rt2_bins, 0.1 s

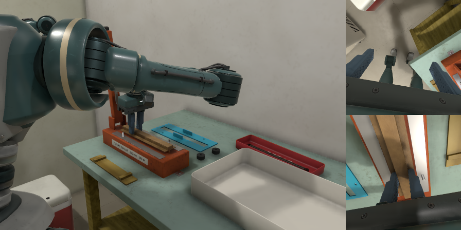R 370 -229 78, 6 8 -100, -77 63 0, 21. L 473 87 192, 0 0 -100, 0 -100 0, 110. Base. Camera -517 -463 462, 93 11 -34, 12 -99 0

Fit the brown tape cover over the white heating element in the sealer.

0 128 129 127 128 128 128 221 128 128 128 128 128 128 0 128 128 128
